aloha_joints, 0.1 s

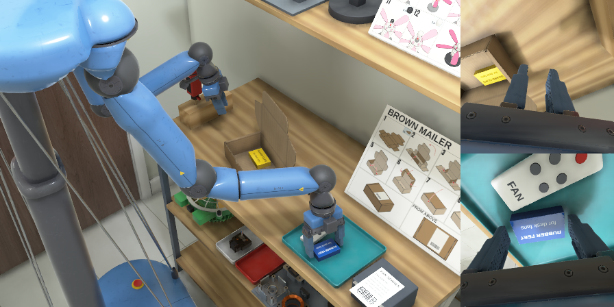R joints 21 18 69 -10 -85 72, 512 -421 30, -1 -17 -98, 100 -4 0, 85. L joints -9 3 110 -1 -98 -27, 495 156 146, 26 -3 -97, 57 81 13, 28. Torso joints 769. Base. Camera -145 -1256 1282, 32 69 -65, 89 -46 -5
[-0.149, 0.048, 1.923, -0.012, -1.710, -0.477, 0.30, 0.367, 0.320, 1.208, -0.168, -1.477, 1.258, 0.90, 0.769, 0.000, 0.000, 0.000]

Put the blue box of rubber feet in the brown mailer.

[-0.148, 0.048, 1.923, -0.012, -1.710, -0.477, 0.30, 0.367, 0.324, 1.177, -0.168, -1.447, 1.263, 0.86, 0.769, 0.000, 0.000, 0.000]
